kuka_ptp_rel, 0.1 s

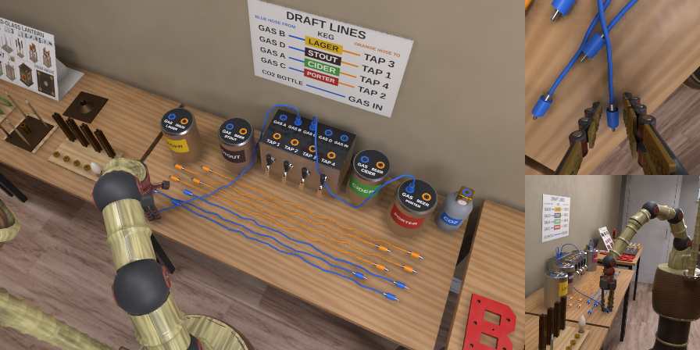R joints -45 34 40 70 6 35 -90, 472 461 803, -3 5 -100, -77 -64 -1, 31. Torso joints 253. Base. Camera -8 -294 2242, 46 26 -85, 41 -91 -6

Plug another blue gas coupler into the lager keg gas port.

GRIP(0.7)
